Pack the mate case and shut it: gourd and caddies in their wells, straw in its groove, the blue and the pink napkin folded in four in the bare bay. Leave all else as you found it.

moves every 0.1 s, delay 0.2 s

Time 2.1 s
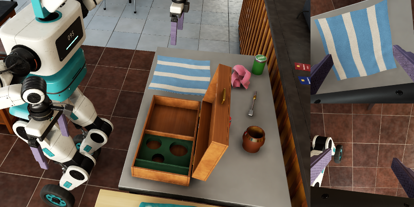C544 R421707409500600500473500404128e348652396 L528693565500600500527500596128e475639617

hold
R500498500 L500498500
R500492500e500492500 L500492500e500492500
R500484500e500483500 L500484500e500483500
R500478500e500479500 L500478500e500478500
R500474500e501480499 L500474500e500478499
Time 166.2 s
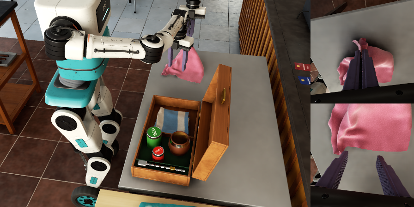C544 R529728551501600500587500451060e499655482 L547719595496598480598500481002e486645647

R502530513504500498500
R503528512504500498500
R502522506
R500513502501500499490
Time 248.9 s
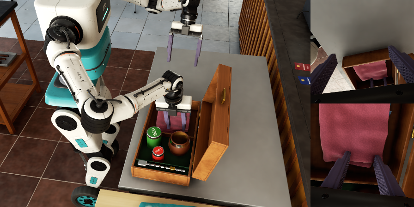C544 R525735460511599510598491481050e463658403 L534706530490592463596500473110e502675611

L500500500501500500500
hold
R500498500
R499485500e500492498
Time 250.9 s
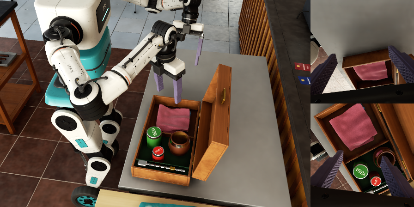C544 R516687456510599506565498424080e460641399 L534706531489592463596500473110e501675612

R518481493501517496500
R523483491501517495500
R527484490501517494500e506491504
R531486489501517494500
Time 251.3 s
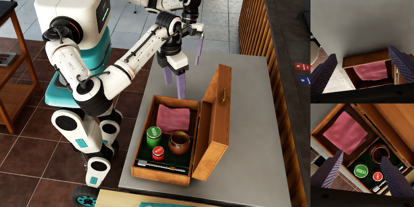C544 R523678454514599505543499410080e463638400 L534706531489592463596500473110e501675612

R534487489501517494500
R535488489500517494500
R535487489500517494500
R535487489501517494500
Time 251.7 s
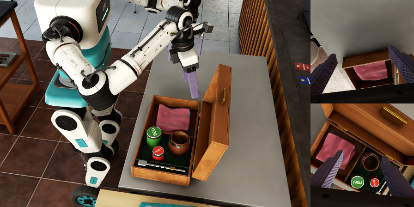C544 R537672449523597502518498402080e467635403 L534706531489592463596500473110e501675612

R535487488501517494500
R534488488501516494500
R531489490500515494500e511490511
R520492493500510496500e508493508
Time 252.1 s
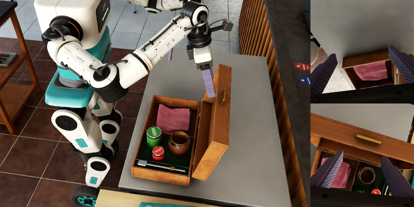C544 R552666444530595497492499400080e473633408 L534706531489592463596500473110e501675612

Re502499502
hold
hold
hold
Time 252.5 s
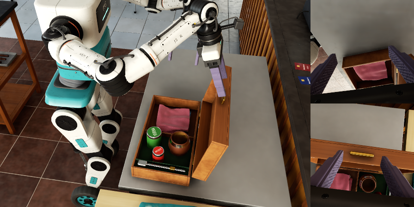C544 R559664442533594493480500402080e477630412 L534706531489592463596500473110e501675612

hold
R504510500500500500497
R508521499
R509525498
R508523498
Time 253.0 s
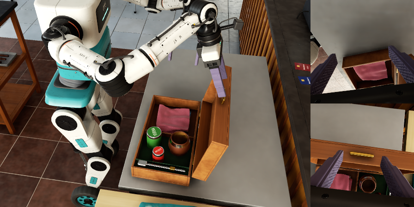C544 R559665442534594493480500402080e477631411 L534706531489592463596500473110e501675612

R504514499500500499497
hold
R500500500500500500497
hold
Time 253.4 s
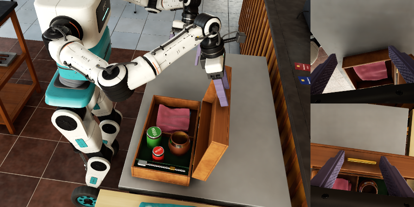C544 R563674441534594493480500402075e477635411 L534706531489592463596500473110e501675612

R500500500500499500497
hold
R500499500500499500497
hold
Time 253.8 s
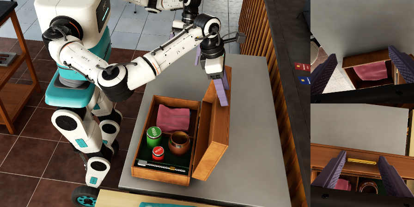C544 R563674441534594493481500402069e477635411 L534706531489592463596500473110e501675612

R500500500499500500497
hold
R500500500500500500497
hold
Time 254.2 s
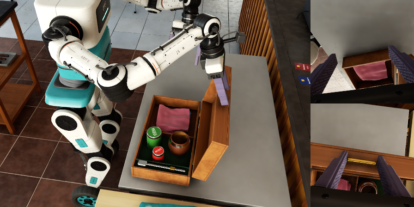C544 R563674441534594493481500402063e477635411 L534706531489592463596500473110e501675612

R489498501501501501497
R472495505501501504500
R458494508501500506500e485495488
R451496510501500507500
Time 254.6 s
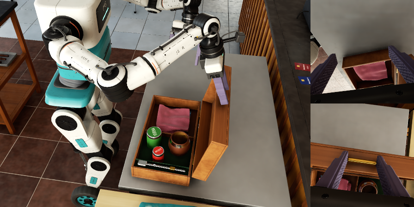C544 R561674442534594494481500402060e477635411 L534706531489592463596500473110e501675612

R448501510501501507500
R449505510502500507500
R450510510502500508500
R451514510501500508500
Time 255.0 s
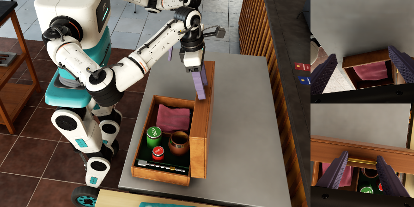C544 R541672446526596495480500402060e469634405 L534706531489592462596500473110e501675612

R452519510501500508500
R454523509502500508500e481506490
R457527509502500508500e482506491
R459531508501500507500e482507492
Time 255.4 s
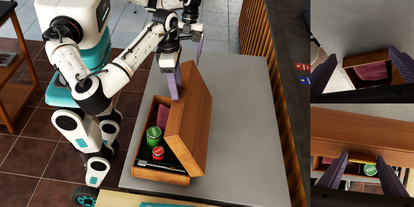C544 R520678450517598497481500402060e461637400 L534706531489592462596500473110e501675612

R463534508501500507500
R466537507501500508500
R470540506502500508500
R474543505501500507500
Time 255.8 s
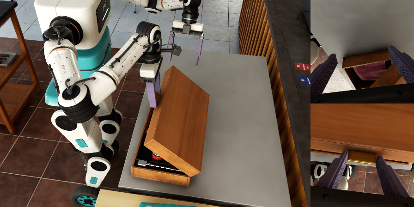C544 R502691453508600498481500402060e453640396 L534706531489592463596500473110e501675612

R478545504501500507500
R482546504501500507500
R487538503501500506500
R492525502501500505500
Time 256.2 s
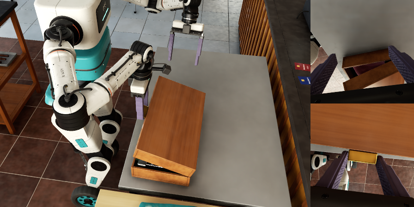C544 R491710456498600500481500402060e448646394 L534706531489592463596500473110e501675612

R495516501
R495513501500500503500
R496509501
R497504501
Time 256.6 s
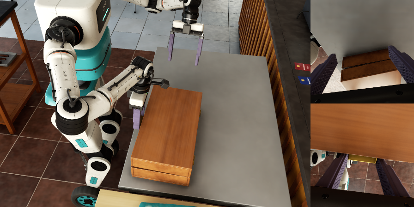C544 R488723456493600502481500402060e448650395 L534706531489592463596500473110e501675612

hold
hold
R498503501500501502503
R498503501500501502520
R498502501
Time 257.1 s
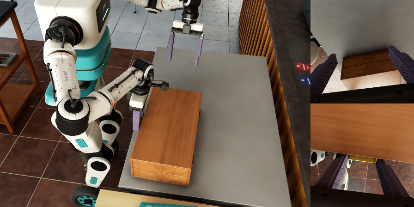C544 R487724456492600501481500402060e448651395 L534706531489592463596500473110e501675612

R498499500500500501500
R503482499
R505465499
R504454495500500499500e498483498
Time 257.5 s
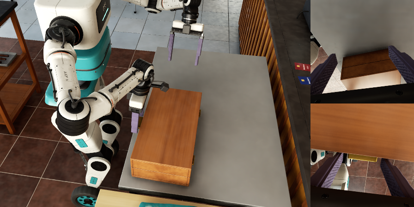C544 R486725456490600501480500402080e449651395 L534706531489592463596500473110e501675612

R502451491500500498500e492481496
R500454489499500497500e490483496 Le500499500
R499462489499500497500
R499478493
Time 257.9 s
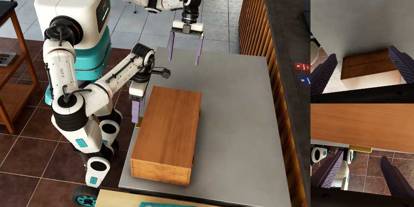C544 R488706454492600502480500402080e447644394 L534706531489592463596500473110e501675612

R500493497
hold
hold
R500500500
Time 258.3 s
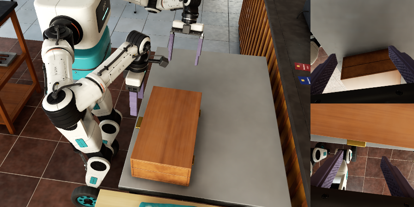C544 R487696451495600501480500402080e444641393 L534706531489592463596500473110e501675612

hold
hold
hold
hold
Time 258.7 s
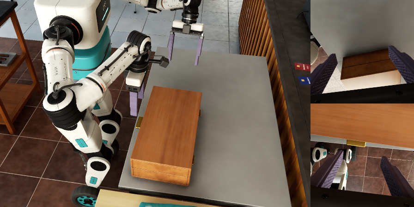C544 R487696451495600501480500402080e444641393 L534706531489592463596500473110e501675612

hold
hold
hold
hold
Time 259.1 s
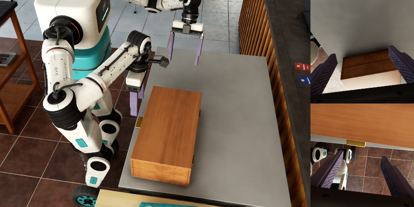C544 R487696451495600501480500402080e444641393 L534706531489592463596500473110e501675612

done
